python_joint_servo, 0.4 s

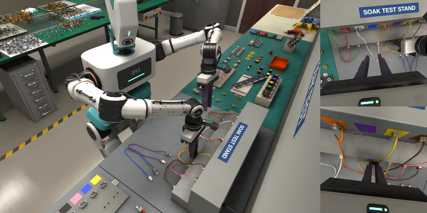R joints 106 9 -112 79 104 -71 59, 522 -9 47, 13 2 -99, 14 -99 0, 11. L joints 118 45 -97 109 105 -85 73, 453 157 187, 20 -10 -98, 13 -98 13, 33. Torso joints 271. Base. Camera 806 -543 820, -52 56 -65, 72 69 2
right.servo_j([1.853, 0.150, -1.953, 1.383, 1.808, -1.236, 1.022])
right.gripper.move(0.011)
left.servo_j([2.053, 0.777, -1.691, 1.904, 1.835, -1.488, 1.270])
left.gripper.move(0.033)
torso.move(0.271)
base.move(0.000, 0.000, 0.000)

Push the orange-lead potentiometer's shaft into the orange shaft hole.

right.servo_j([1.841, 0.140, -1.959, 1.327, 1.749, -1.196, 1.004])
right.gripper.move(0.000)
left.servo_j([2.047, 0.773, -1.694, 1.893, 1.833, -1.486, 1.261])
